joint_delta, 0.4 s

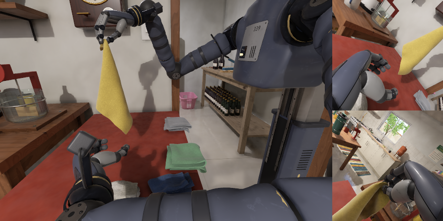R joints 58 13 -28 107 39 -78 12, 605 -7 1204, 41 30 -86, 67 54 51, 0, tips 17 47 122, 22 60 126, 4 50 123, -12 50 122, -28 52 110. L joints 34 47 -42 66 144 -63 -16, 548 217 946, -33 -93 -19, -94 33 1, 49, tips 14 -15 124, 21 -79 125, 4 -80 125, -13 -80 122, -28 -82 109. Torso joints 733. Base. Camera 417 548 1161, -1 -94 -35, -100 2 -3

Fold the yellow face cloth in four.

R520500507452619511398500t501513494i498485495m500499500r500501500l500501500 L524482493448505446506499t500500500i500500500m500501500r500500500l500500500 B500500500
